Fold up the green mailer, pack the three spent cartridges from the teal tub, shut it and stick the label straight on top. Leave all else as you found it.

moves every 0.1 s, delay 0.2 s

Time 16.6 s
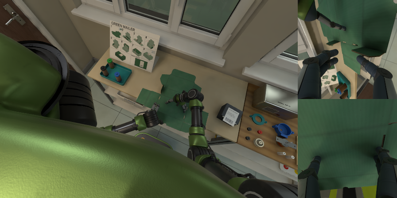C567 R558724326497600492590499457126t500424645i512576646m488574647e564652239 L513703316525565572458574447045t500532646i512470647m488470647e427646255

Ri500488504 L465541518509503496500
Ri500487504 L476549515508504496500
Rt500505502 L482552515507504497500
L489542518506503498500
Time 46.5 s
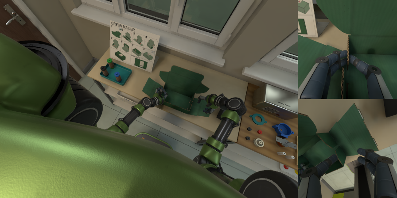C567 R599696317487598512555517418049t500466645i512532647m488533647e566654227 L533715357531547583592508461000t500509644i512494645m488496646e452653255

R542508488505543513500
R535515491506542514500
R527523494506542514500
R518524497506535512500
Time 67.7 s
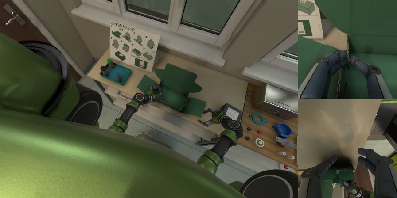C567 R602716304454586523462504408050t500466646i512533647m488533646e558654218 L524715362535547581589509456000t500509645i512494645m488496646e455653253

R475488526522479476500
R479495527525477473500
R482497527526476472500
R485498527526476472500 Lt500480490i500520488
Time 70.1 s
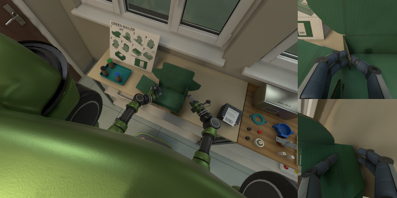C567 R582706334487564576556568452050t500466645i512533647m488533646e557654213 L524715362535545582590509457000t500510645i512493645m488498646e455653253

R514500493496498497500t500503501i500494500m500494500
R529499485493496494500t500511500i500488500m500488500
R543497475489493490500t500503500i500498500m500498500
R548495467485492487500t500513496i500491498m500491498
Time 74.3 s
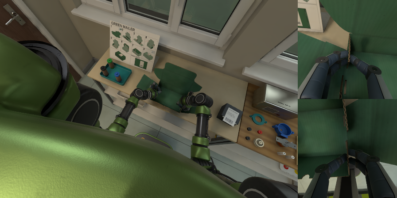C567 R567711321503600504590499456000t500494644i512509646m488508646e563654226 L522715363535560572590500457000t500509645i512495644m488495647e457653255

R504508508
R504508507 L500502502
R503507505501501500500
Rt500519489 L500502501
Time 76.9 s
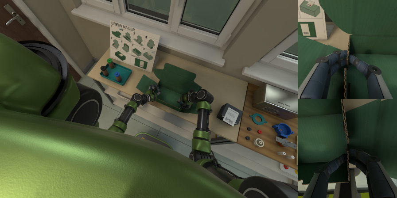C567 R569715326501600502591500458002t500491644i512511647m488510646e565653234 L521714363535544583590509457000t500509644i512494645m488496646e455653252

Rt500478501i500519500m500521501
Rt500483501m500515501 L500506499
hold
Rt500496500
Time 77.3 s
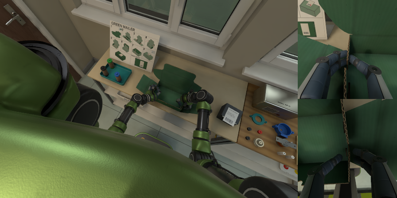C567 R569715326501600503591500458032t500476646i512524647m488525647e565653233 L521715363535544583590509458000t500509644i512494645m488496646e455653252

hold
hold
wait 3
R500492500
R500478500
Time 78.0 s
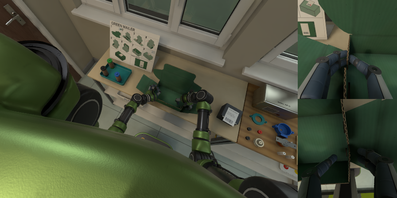C567 R569715326501600503591500458049t500466646i512533647m488532647e565653233 L521715363535544583590509457000t500509644i512494645m488496646e455653252

R501465500500501500500
R504456499500503501500
R516455495500511505500
R533458490500524511500
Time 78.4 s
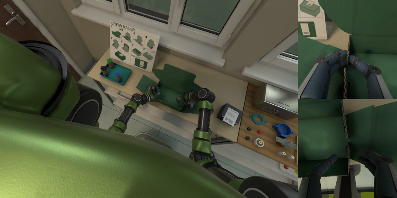C567 R569708326501600503590500457049t500466646i512533647m488532647e565653233 L521715363535544583590509457000t500509644i512494645m488496646e455653252

R548465485499536517500
R556473482499542520500
R557483482501544522500
R555495484503543523500
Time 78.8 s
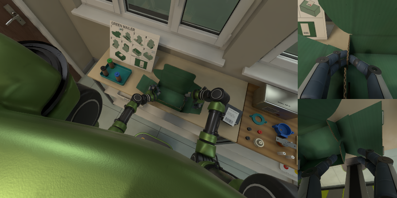C567 R580695323490599504575510435050t500466646i512533647m488532647e566654231 L521715363535544583590509457000t500509644i512494645m488496646e455653252

R550506485504542525500
R544514487504542526500
R537520488503542526500
R531524489502541526500
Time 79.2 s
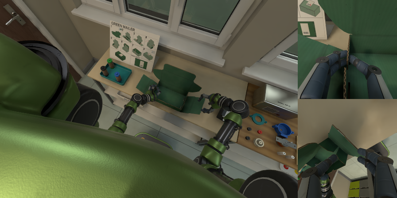C567 R598693318466592519525529408050t500466646i512533647m488532647e566654226 L521715363535544583590509457000t500509644i512494645m488496646e455653252

R523521491501534522500
R513514495500522514500
hold
hold
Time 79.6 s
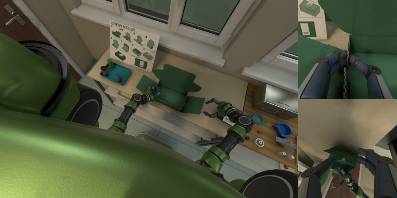C567 R606699315454581536483531407050t500466646i512533647m488532647e563654223 L521715363535544583590508457000t500509644i512494645m488496646e455653252

R500500500
hold
R499501500
R499509500
R498517500
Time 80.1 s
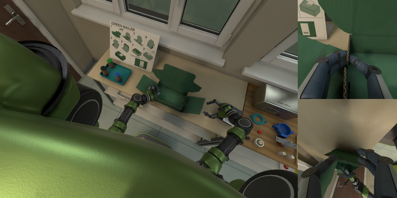C567 R607700315454580538477531408050t500466646i512533647m488532647e563654222 L521715363535544583590509457000t500509644i512494645m488496646e455653252

R497524499
R495525500
R486515506
R476503512502499498500
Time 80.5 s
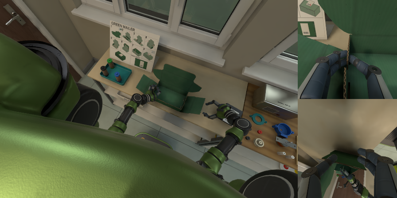C567 R606704314454580538477531408050t500466646i512533647m488532647e563654222 L521715363535544583590509457000t500509644i512494645m488496646e455653252

R469490517508494491500
R468483518514489483500
R472481517521484475500
R476483517525481471500
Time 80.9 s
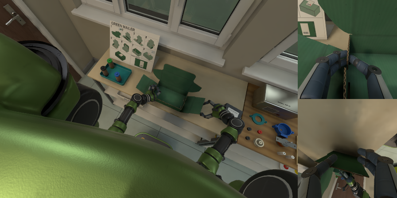C567 R599706318457581540481535408050t500466646i512533647m488532647e559654219 L521715363535544583590509457000t500509644i512494645m488496646e455653252

R478486517527480469500
R477489520527479468500
R472493523527480468500
R469497527526481470500
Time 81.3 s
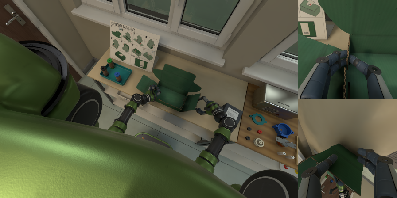C567 R593702323471580552510556418050t500466646i512533647m488532647e556654214 L521715363535544583590508458000t500509644i512494645m488495646e455653252

R466503528524484474500
R468506527521487480500
R477506520515492487500
R487504511
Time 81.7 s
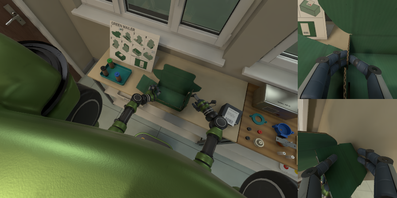C567 R582700332485569571549567445049t500466646i512533647m488532647e556654212 L521715363535544583590508457000t500509644i512494645m488495646e455653252

Rt500498500
R498500502
Rt500497500
hold
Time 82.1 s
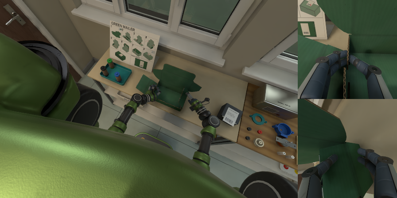C567 R578701336486563577557568454048t500467645i512533647m488532647e557654212 L521715363535544583590509458000t500509644i512494645m488496646e455653252

R497503505502497498500t500497500
R493509511505494494500
R490515516506491489500
R490519517505490486500
R492519515503489481500
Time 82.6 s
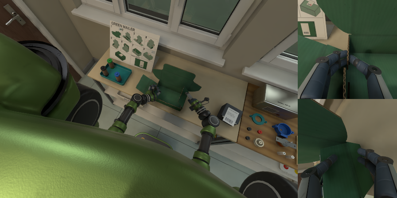C567 R577702338486561578561568459049t500466645i512533647m488532647e559654215 L521715363535544583590508458000t500509644i512494646m488496646e455653252

R494517512502487474500
R495514509501485467500
R494513506499484463500
R494510504499486467500t500500501
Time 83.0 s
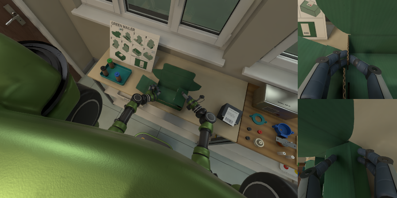C567 R575707342488560579576557469051t500465645i512533647m488532647e561654219 L521715363534544583590509458000t500509644i512494646m488496646e455653252

hold
R498503501499496490500t500501501
R500501501
Rt500502500
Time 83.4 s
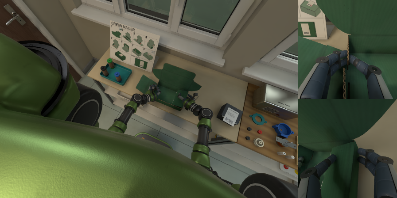C567 R573711344498562578595525482051t500464646i512533647m488532647e562654220 L521715363534544583590509458000t500509644i512494646m488496646e455653252

hold
R500502502499502498500i500495500m500495500
R500510507495510491500
R500518513491519483500i500494500m500494500
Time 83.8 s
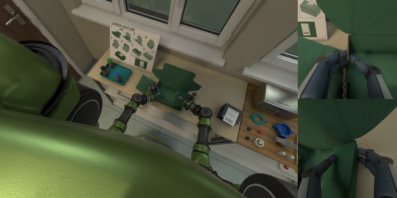C567 R573711344499563578596523483051t500465646i512533647m488532647e562654221 L521715363534544583590509458000t500509644i512494646m488496646e455653252

R500523514489526478500i500494500m500500499
R501521512490527477500t500506499i500496499m500496499
R501513508494520482500t500518495i500489497m500488497
R502505504498512489500t500528490i500481493m500480494
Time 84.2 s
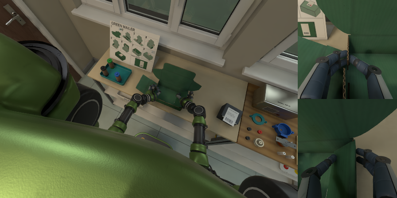C567 R574716346520568571594507467046t500465646i512528647m488528647e562654221 L521715363534544583590509458000t500509644i512494646m488496646e455653252

R503501501t500525490i500479493m500479493
R503499499t500519493i500476492m500476492
R502498497t500514496i500477492m500477492
R501497497
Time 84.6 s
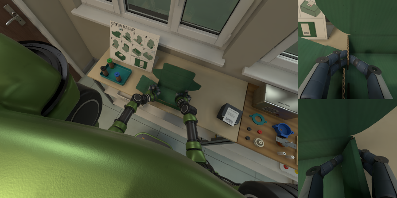C567 R575719348542566562586491451021t500483641i512521645m488521645e562654223 L521715363534544583590509458000t500509644i512494646m488496646e455653252

R500498497
R500498497500498501500
R501500497501494505500t500514495i500480492m500479492
R502501497503489509500i500480492
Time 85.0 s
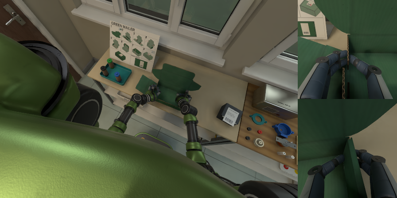C567 R576718347543566562586491450012t500487641i512515645m488515644e562654222 L520715363535544583590508458000t500509644i512494646m488496646e455653252

R502501497505486512500t500513495i500480492m500480492
R502500497506484514500t500512495i500481492m500480491
R502499497507483514500t500513495
R503499498507483514500t500515494m500481492
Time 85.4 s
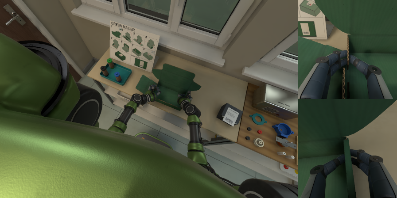C567 R577719346533567566590498457004t500490641i512511644m488511644e562654221 L520715363535544583590508458000t500509644i512494646m488496646e455653252

R503499498507483514500t500516493m500482492
R503499499507483514500t500517492m500483492
R502498499506487511500
R501498499504492507500t500518490i500485493
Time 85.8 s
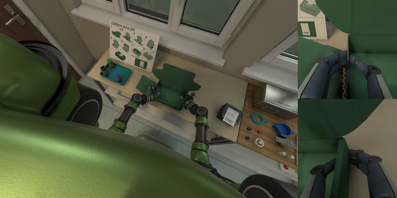C567 R578719346508565575596516476004t500487643i512509644m488508644e563654225 L521715363535544583590509458000t500509644i512494646m488496646e455653252

R499499500500500500500
R498499500498507494500
R497499500496512489500
R496499500495515487500
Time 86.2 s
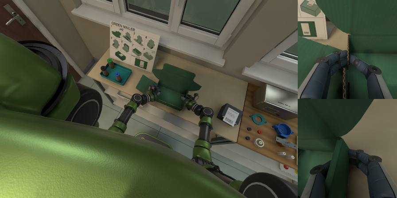C567 R579719346499564577596522483005t500487643i512509644m488509644e564654227 L521715363535544583590508458000t500509644i512494646m488496646e455653252

R496500500494517486500
R496500501494517486500
R497500501496513489500
Rt500517492
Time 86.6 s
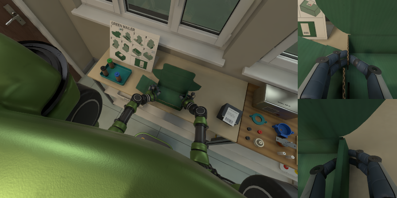C567 R578719346520567571594507467004t500488642i512509644m488508644e562654222 L521715363535544583590509458000t500509644i512494646m488496646e455653252

R499500500500503498500
R499500500
Rt500511496i500487494m500486493
Rt500508498i500489496m500488495
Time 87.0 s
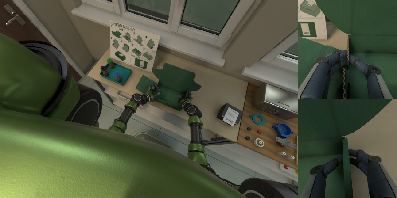C567 R578719346534567566590497457003t500488642i512509644m488509644e562654221 L521715363535544583590509458000t500509644i512494646m488496646e455653252

R500501501t500507498i500491496m500489495
R500504503500499500500t500506498m500490495
R500508504t500504499i500493497m500491496
R500511504t500502500i500494498m500493497
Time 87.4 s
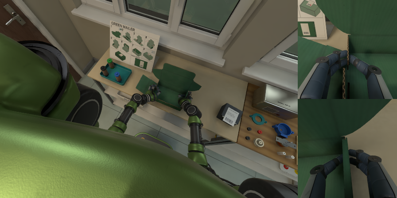C567 R578719346534567566590497457004t500488643i512509645m488509644e562654220 L521715363535544583590509458000t500509644i512494646m488496646e455653252

R500513503t500501500i500496498m500494497
R500515502t500500501i500497499m500495498
R500516501501499500500t500503498i500498499m500498500
Rt500503499i500499500
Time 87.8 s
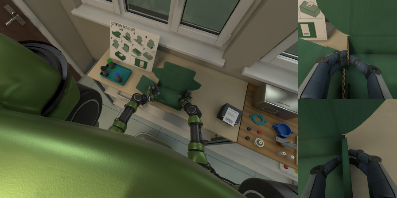C567 R578720347533567566590498457005t500487643i512509645m488509644e562654222 L521715364535544583590510457000t500509644i512493646m488496646e456653253

Rt500504499i500497500m500497500
hold
hold
Rm500496499
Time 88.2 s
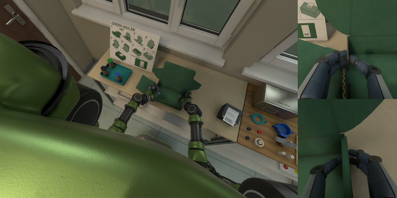C567 R579721347532570564590498457006t500487644i512510645m488510645e563654224 L521715364534544583590511457000t500509644i512493646m488496646e456653253

Rt500505498i500495498m500495498 Lt500483491i500513493m500514493
R500507501503499499500t500512495i500490496m500490496 L501503498502500497500t500493497i500505498m500505498
R500502499501500499500t500516492i500487494m500486494 L500500499500500500500t500501500i500499500m500499500
R500501499501500500500t500516492i500487494 L500498499t500502500i500498500m500498500
Rt500516492i500487494 Lt500503500i500497500m500497500
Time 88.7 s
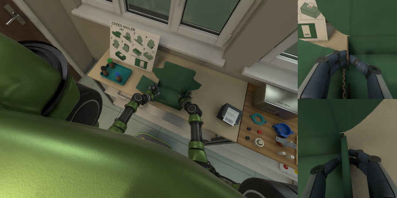C567 R579721347532570563590498457005t500487644i512509645m488509645e563654224 L521714364534544583590511457000t500509645i512493646m488495646e456653253

R500500499502500499500 L501496500t500504500i500496500m500496500
L500495499t500511500i500489500m500486500
L498486494t500519501i500481500m500479500
R500501499 L495474490500500500500t500519501i500480500m500478500
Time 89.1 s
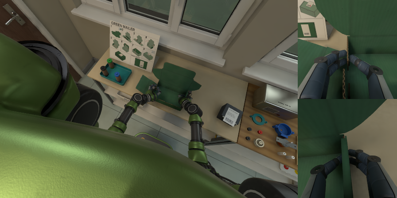C567 R578721346532571563590498457004t500488643i512509645m488509645e562654222 L521714362534545583590511457005t500513645i512490647m488492647e455652251

L488465490496499499500t500512500
L482462495490497497500
L472467509479493494500
L464473523469489492500t500501500
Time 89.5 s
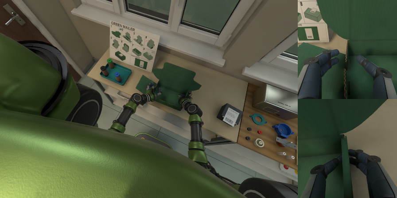C567 R578721346532571563590498457004t500488643i512509645m488509645e562654222 L519706360534546582590510457047t500533646i512469647m488469647e453651245

L459479532461485491500
L458482534457484491500
L460485530456483490500
L462488526456483489500
